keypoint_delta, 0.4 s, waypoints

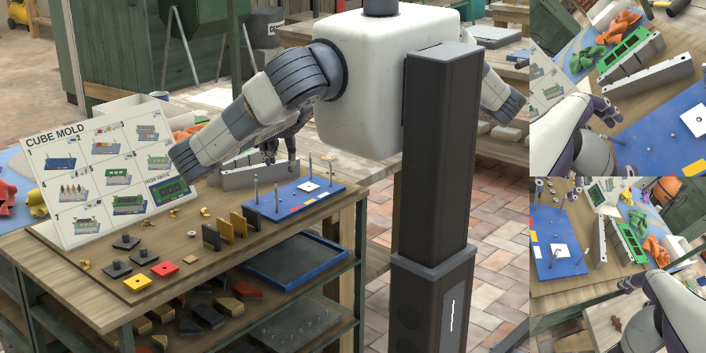R 275 657 1898, 0 100 0, -99 0 10, 96, tips 15 -11 123, 23 106 124, 6 106 125, -10 40 66, -21 39 59. L 13 718 1672, 0 100 0, 69 0 -72, 60, tips 15 -9 125, 24 -84 126, 7 -85 125, -10 -40 66, -22 -39 59. Base. Camera 861, -2 41 91, 100 4 0

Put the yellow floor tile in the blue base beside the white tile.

R500500500501500500501500500t500499500i500500500m500500500r500500500l500500500 L399516387503500496496500503t500500500i500499500m500499500r500500500l501499500 B500500500
